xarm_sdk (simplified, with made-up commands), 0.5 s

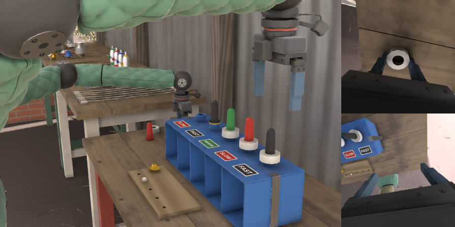R 721 -438 399, 0 0 -100, 0 -100 0, 110. L 914 491 21, 0 0 -100, -2 -100 0, 52. Base. Camera 237 -1101 611, 35 89 -29, 93 -37 -2
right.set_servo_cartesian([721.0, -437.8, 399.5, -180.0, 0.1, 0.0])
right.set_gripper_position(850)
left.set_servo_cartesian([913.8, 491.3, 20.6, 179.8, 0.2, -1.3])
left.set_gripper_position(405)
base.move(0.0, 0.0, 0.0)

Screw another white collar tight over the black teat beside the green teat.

right.set_servo_cartesian([720.9, -437.6, 399.6, -179.9, 0.1, 0.0])
left.set_servo_cartesian([911.8, 478.5, 51.1, 180.0, 0.0, 9.0])
left.set_gripper_position(329)
